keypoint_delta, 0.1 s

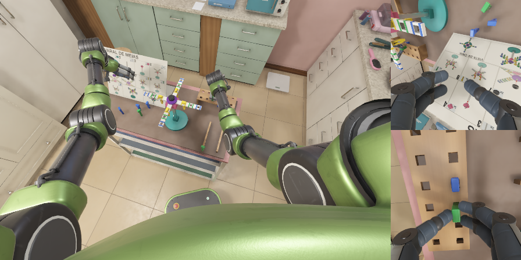R 116 825 634, 0 100 1, -28 1 -96, 8, tips 0 -12 145, 12 12 146, -12 12 146. L -351 657 638, 52 83 19, -84 45 32, 23, tips 0 21 146, 12 -19 147, -12 -19 147. Base. Camera 934, 0 90 44, 100 0 0

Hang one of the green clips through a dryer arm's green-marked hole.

R500475500497500493501500507t500507497i500494498m500494498 L500500500496502501504498498t500500500i500501500m500500500 B500500500
